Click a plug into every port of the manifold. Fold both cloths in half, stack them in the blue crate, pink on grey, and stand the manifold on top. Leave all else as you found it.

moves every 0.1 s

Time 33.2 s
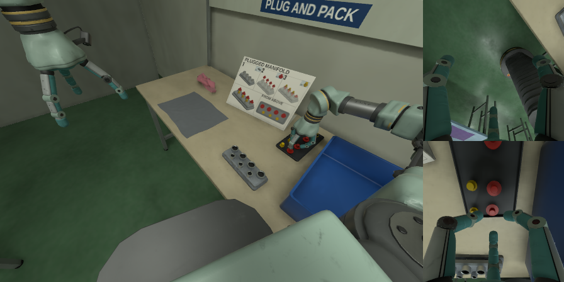C548 R597633364500600500509500400043t500470646i525515646m475515646e625556301 L420555333500600500594500534142t500582647i571459647m429459647e387511271 E480548

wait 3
R499497498
R498496498
hold
hold
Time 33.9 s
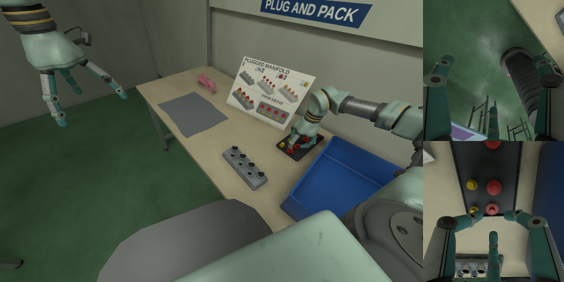C548 R597633363500600500509500400044t500470646i526515646m474515646e625556301 L420555333500600500594500534142t500582647i571459647m429459647e387511271 E480548

hold
R499507500t500506500i495497500m505497500
R499515501t500511500i490494500m510494500
R499522501t500511500
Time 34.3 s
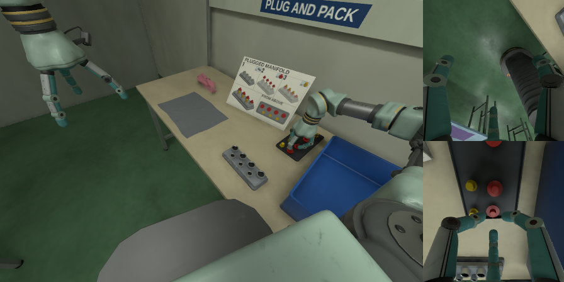C548 R597637364500600500509500400030t500477646i520512647m480512647e624557302 L420555333500600500594500534142t500582647i571459647m429459647e387511271 E480548

R499522501t500511500i490494500m510494500
R499519500t500503499i496498498m504498498
R500513499t500502500i498499500m502499500
R500506498t500502500i497498499m503498499
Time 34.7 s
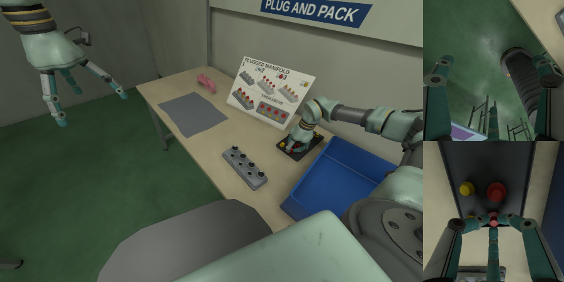C548 R597644364500600500509500400017t500483646i514508646m486508646e623559303 L420555333500600500594500534142t500582647i571459647m429459647e387511271 E480548

Rt500507497i491495496m509495496
R499499499t500499500i500500501m500500501
R499496499t500504499i495497498m505497498
R499485499t500508497i490494495m510494495
